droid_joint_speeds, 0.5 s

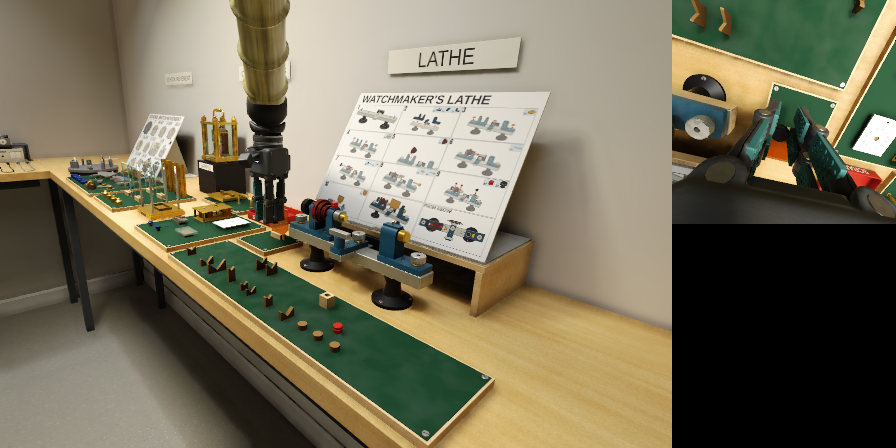R joints 116 -4 41 73 -42 -57 54, 836 141 76, 0 0 -100, 8 100 0, 20. Torso joints 688. Base. Camera 312 -523 305, 72 63 -29, 67 -74 3

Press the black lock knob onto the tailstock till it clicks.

[0.24, 0.26, 0.01, 0.23, 0.00, -0.09, -0.09, 1.00, 0.002, 0.000, 0.000, 0.000]
